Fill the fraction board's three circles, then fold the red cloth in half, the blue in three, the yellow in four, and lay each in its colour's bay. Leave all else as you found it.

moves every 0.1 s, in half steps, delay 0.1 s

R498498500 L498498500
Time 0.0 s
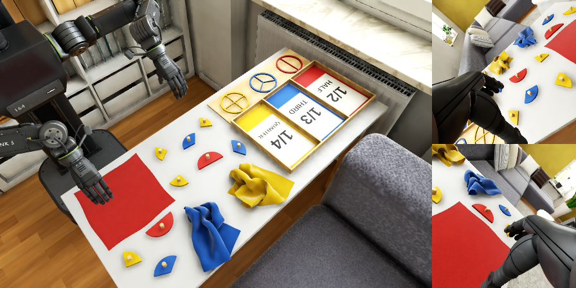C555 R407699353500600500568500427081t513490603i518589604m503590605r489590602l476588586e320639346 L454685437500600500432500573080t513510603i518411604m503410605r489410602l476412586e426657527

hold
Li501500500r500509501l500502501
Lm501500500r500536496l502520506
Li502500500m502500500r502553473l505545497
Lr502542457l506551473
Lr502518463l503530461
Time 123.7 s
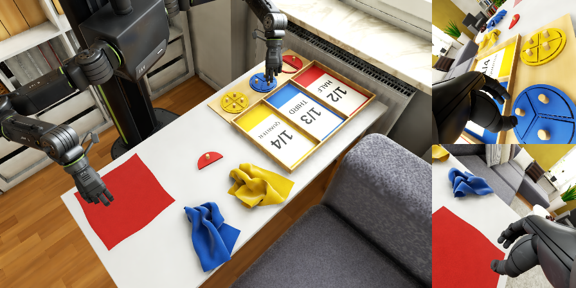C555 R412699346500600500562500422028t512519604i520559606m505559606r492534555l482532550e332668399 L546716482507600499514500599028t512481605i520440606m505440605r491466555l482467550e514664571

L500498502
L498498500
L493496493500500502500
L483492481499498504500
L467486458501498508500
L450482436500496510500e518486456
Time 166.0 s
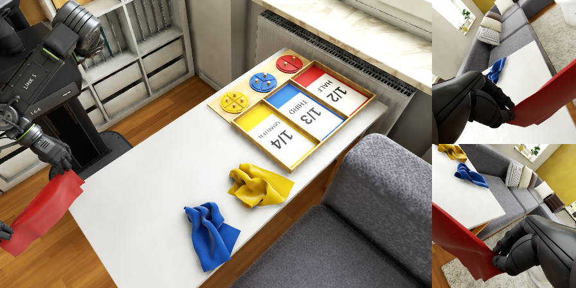C555 R364683312503600499590497456000t513524604i520536603m505536604r492536547l482535542e271648339 L387682357502600499410503543000t512473605i520462604m504461605r492464547l482465543e406614428

B516544531
B518553537
R499496504 B520559541
B520560542
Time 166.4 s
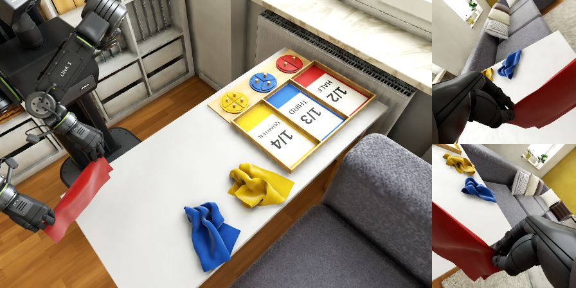C555 R394683323503600499593497464000t513524604i520536603m505536604r492536547l482535542e297648342 L412682370502600499407502536000t512472605i520462604m504461605r492464547l482465543e425614442

B520558541
B518552537
B515543530
B511530521
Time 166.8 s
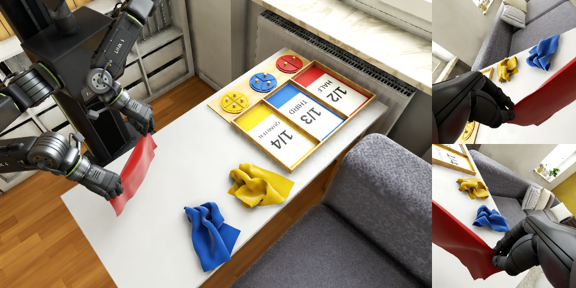C555 R431682342503600500597497475000t513524604i520536603m505536604r492536547l482535542e332648350 L444682391502600499403502525000t512472605i520462604m504461605r492464547l482465543e448614464

B506516512
B504505507
B509502512
R498500500500498500500 B518504523
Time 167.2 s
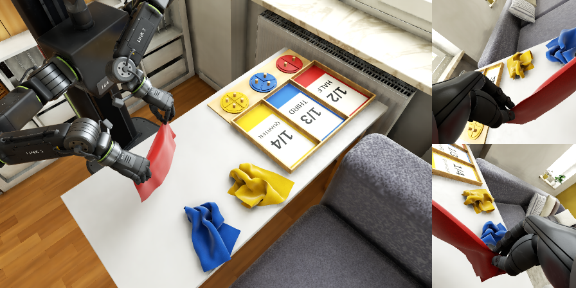C555 R444682350503600500598497479000t513524604i520536603m505536604r492536547l482535542e345648354 L455681400502600499402503520000t512472605i520462604m504461605r492464547l482465543e456614473

B528507536
B536510548
B544512558
R500498502 B550514566
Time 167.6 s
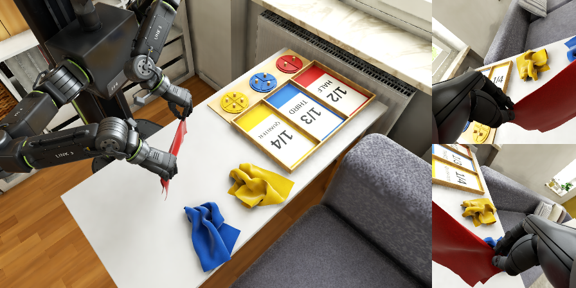C555 R461682353503600500599497487000t513524604i520536603m505536604r492536547l482535542e368648349 L468681403503600500401503513000t512472605i520462604m504461605r492464547l482465543e467615477

B555516572
L499500504 B559517577
B561518580
B561518582
